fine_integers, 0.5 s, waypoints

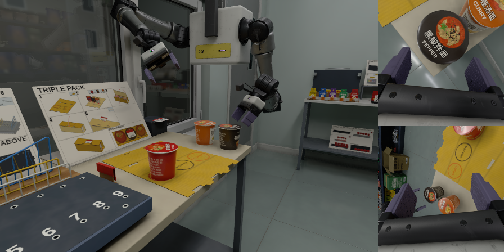R 558 50 313, 25 65 -72, 45 -74 -51, 94. L 329 268 120, 43 -42 -80, -70 -71 0, 94. Base. Camera 1227 600 321, -81 -53 -24, -55 84 0
55804,5034,31257,-23931,-4662,-5297,9400,32861,26773,12006,25612,-10550,8621,9355,0,0,0

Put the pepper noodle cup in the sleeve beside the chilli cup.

55809,5049,31265,-23932,-4662,-5300,9400,34684,24880,5148,25536,-10649,8559,9400,-11,1,1
